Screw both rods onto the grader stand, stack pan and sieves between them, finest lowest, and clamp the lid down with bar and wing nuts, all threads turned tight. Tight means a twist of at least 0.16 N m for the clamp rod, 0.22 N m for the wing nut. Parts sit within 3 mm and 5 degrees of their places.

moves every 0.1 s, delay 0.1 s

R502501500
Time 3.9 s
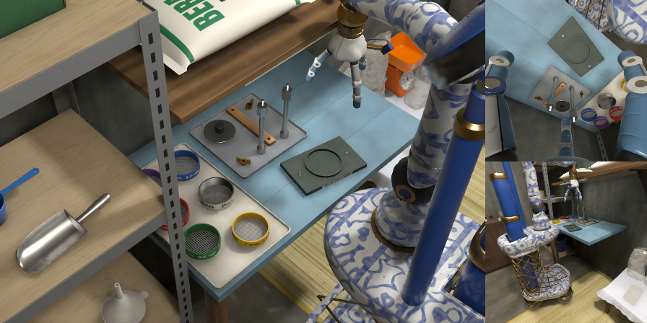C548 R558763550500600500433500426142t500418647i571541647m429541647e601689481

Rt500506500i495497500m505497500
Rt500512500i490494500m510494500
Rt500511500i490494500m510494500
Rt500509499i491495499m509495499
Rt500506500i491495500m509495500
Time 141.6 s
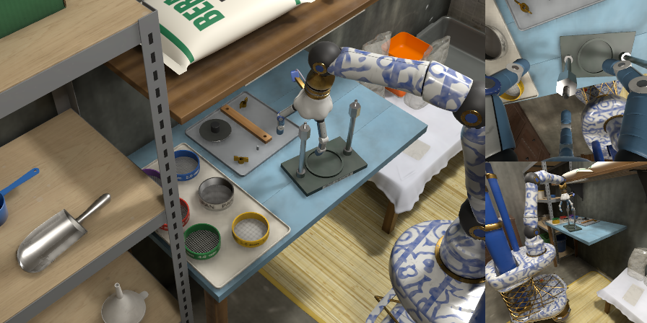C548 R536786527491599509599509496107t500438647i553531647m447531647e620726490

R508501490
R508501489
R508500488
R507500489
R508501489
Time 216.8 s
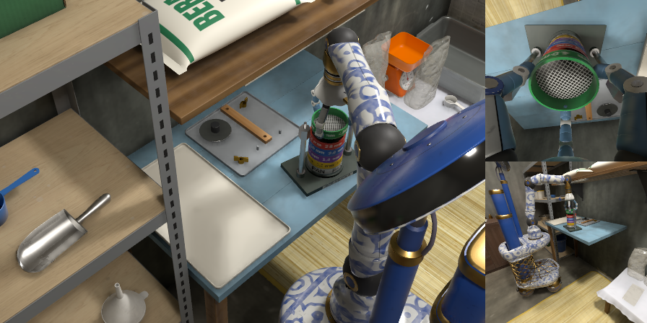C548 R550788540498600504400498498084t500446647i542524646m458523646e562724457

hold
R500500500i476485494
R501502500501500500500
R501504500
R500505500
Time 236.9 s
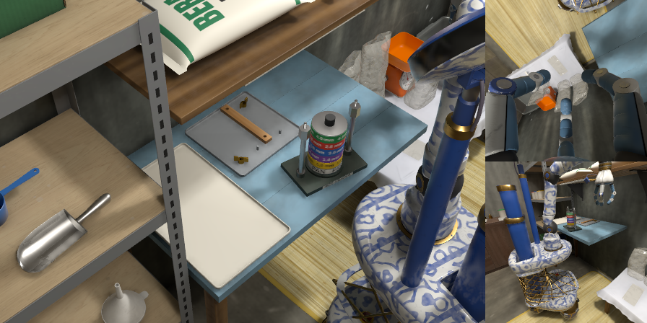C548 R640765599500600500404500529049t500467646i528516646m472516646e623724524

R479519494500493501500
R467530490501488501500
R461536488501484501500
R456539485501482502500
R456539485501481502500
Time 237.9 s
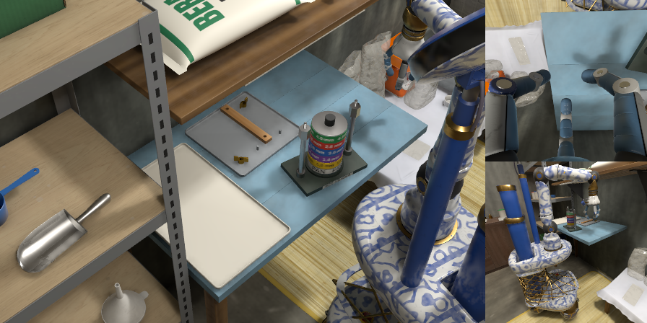C548 R599796587497600502404497471049t500467646i528516646m472516646e624722508

R445524487502477501500
R444520486502479501500
R442517486501480501500
R442515484501482501500
R442513484502485501500
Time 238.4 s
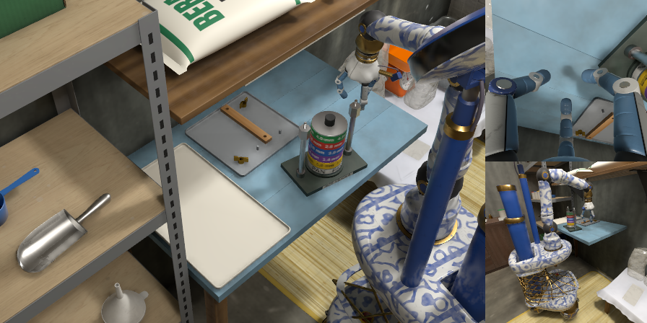C548 R569807580496600503423499436049t500467646i528516646m472516646e618723513

R442512482502488500500
R443513481502492500500
R443514480502495500500
R443515480502498500500
R443516482501501500500
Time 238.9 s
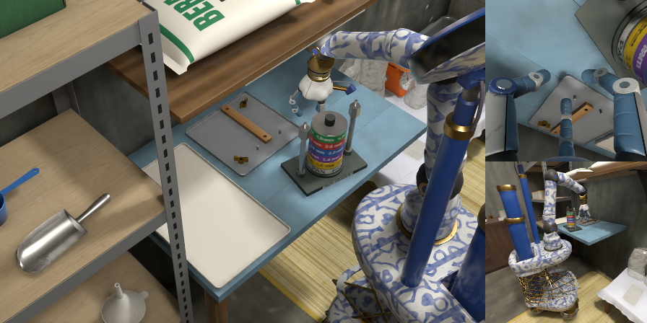C548 R539814570498600506435503424049t500467646i528516646m472516646e605725522

R443516485501503500500
R445514494500505500500
R448511505499506500500
R452506521497505501500
R458501531496504501500
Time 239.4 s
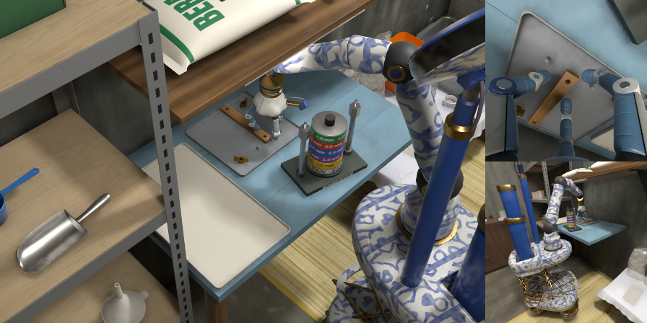C548 R512821566500600506431505428049t500467646i528516646m472516646e587733530

R470498533496504501500
R481498527497503501500
R492499517498501501500
R499500507
hold
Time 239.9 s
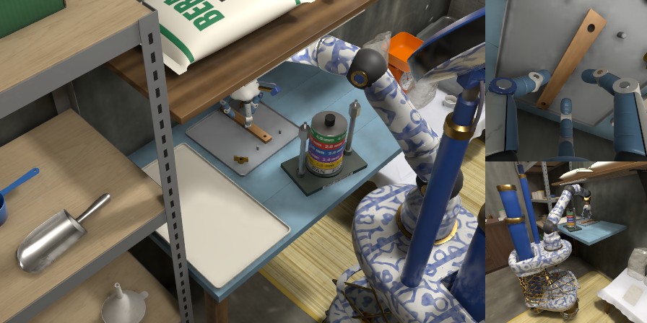C548 R497820578501600500428500431049t500467646i528516646m472516646e573747542

hold
hold
hold
R503501499
R504501499
hold
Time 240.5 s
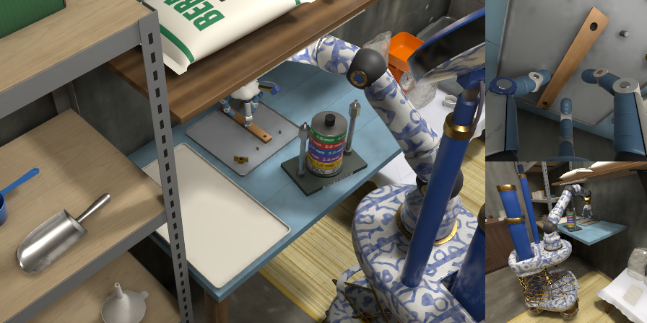C548 R497820579500600500428500431049t500467646i528516646m472516646e573747542

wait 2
R503501499
R503504499
R503505499
R502506499
R502506499
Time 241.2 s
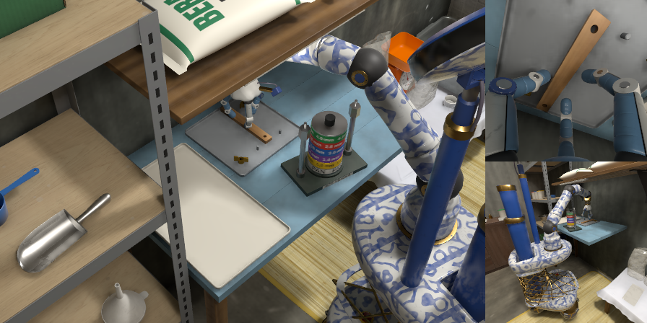C548 R498822579500600500428500431049t500467646i528516646m472516646e573746542

R502507499
R502506499
R502506499
R502506500
R502507500
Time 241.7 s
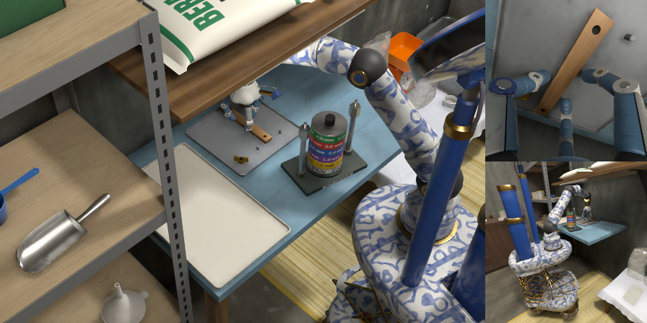C548 R498825578500600500428500431049t500467646i528516646m472516646e573747542

R502507500
R502506499
R502506499
R502506499
hold
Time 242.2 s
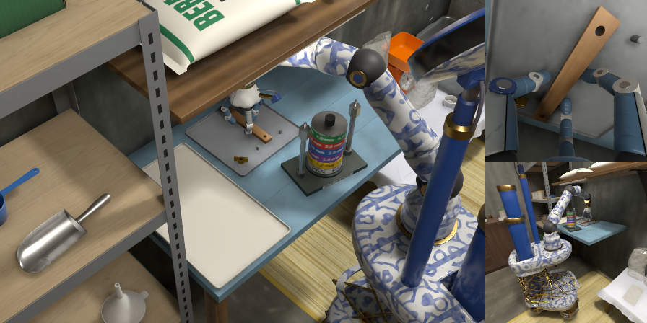C548 R498828579500600500428500431049t500467646i528516646m472516646e573747543

R502500500t500500501
Ri501501501
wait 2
Rt500499500
hold
Rt500506500i496497500m504498500
Rt500512500i491495500m509495500
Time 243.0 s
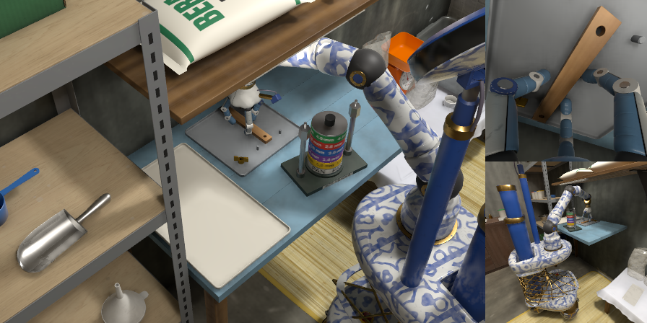C548 R498827579500600500428500431048t500468647i528516646m472516646e573747543

Rt500512500i490494500m510494500
Rt500506500i490494500m510494500
Rt500503498i498498499m501498499
Rt500508496i496495496m504495496
Rt500513494i492492494m508492494
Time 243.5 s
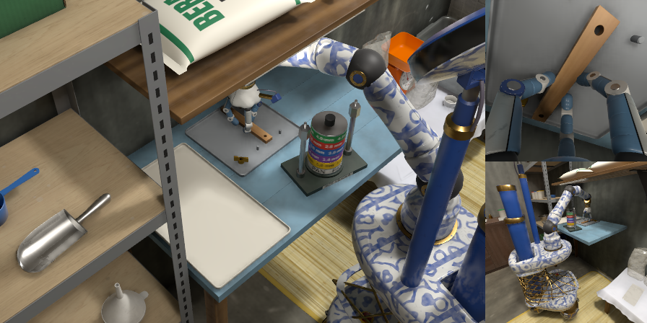C548 R498827579500600500428500431033t500475647i520513646m480513646e573747543

hold
Rt500514495i492492496m507492496
Rt500513496i493493497m506493497
Rt500513495i495493497
hold
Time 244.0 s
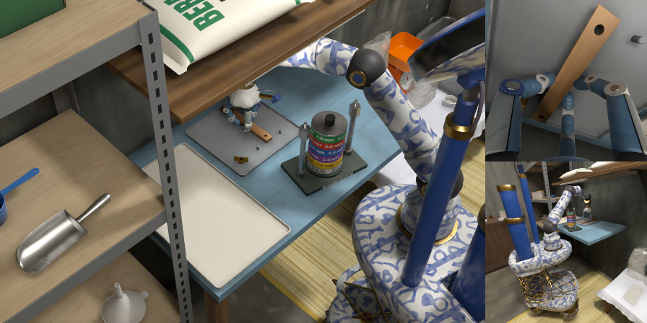C548 R498827579500600500428500431025t500475647i514512644m486512644e573747543

hold
hold
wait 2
R502499500
R503496500
R503491499
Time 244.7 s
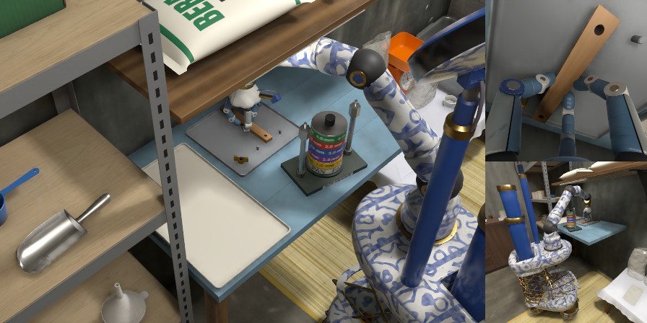C548 R498827579500600500428500431024t500475647i513512643m487512643e573747543

R502486499
R502486499
R502489500
R502493500
hold
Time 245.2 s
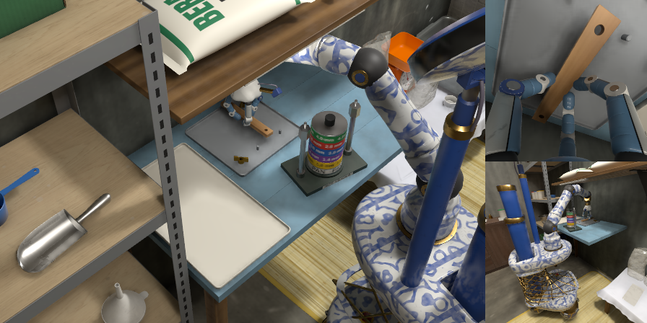C548 R498821579500600500428500431024t500475647i513512643m487512643e574746542

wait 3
R502500499
R501500498
hold
R502501499
hold
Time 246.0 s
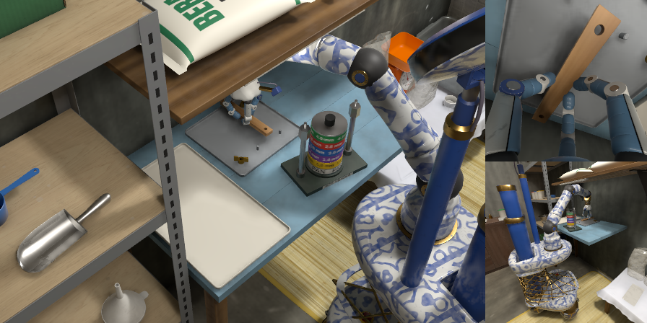C548 R498821578500600500428500431024t500475647i513512643m487512643e574746542

hold
R498500485501497500500
R493500469502494498500
R491498452503491497500
R492497442503488497500
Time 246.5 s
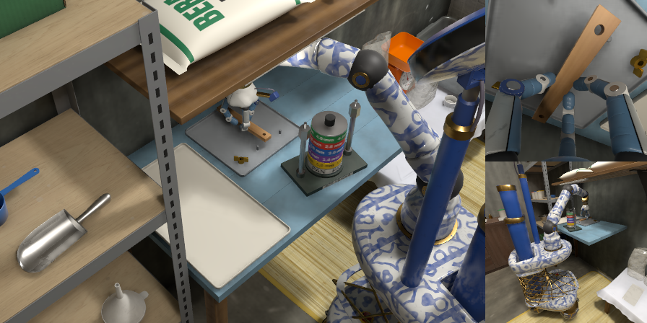C548 R495821567503600502433503425024t500475647i513512643m487512643e572744537

R498493435503487497500
R504491435503486498500
R512487437502486499500
R519483440501485499500
R528480445501484499500
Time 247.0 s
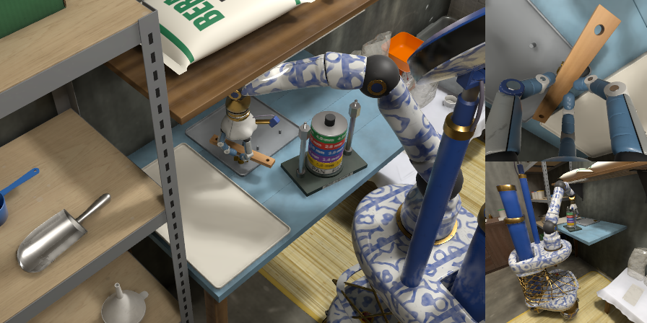C548 R498815535504600509454510411024t500475647i513512643m487512643e579735522

R534477450500482499500
R541473456500481499500
R545470464499480499500
R549466473499478499500
R551463483498476499500
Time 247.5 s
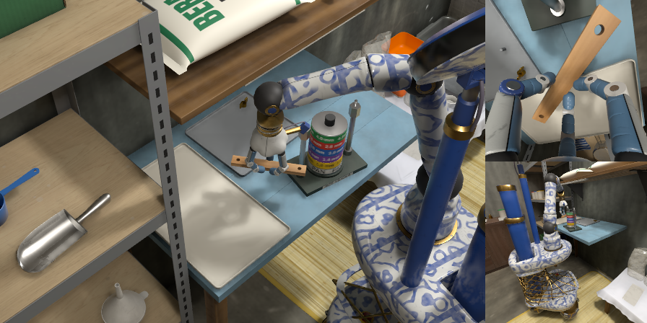C548 R518800514501599510488510401024t500475647i513512643m487512643e602725512

R552462495498476498500
R553461505498476498500
R552463516498476498500
R552466525498477499500
R548470531498479499500
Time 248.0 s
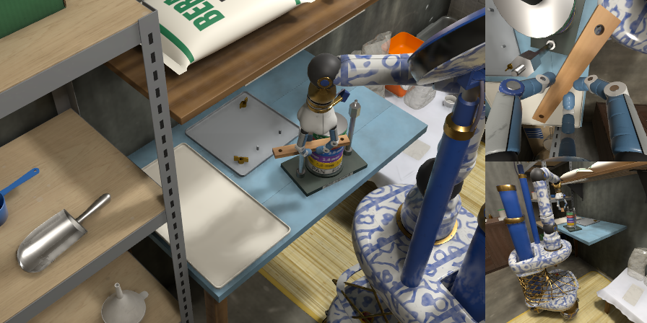C548 R544781518497600506531507405024t500475647i513512643m487512643e630723501

R542474533499481499500i496493498m503492497
R529482531500486499500
R516490528500491499500
R501497526
R492501525
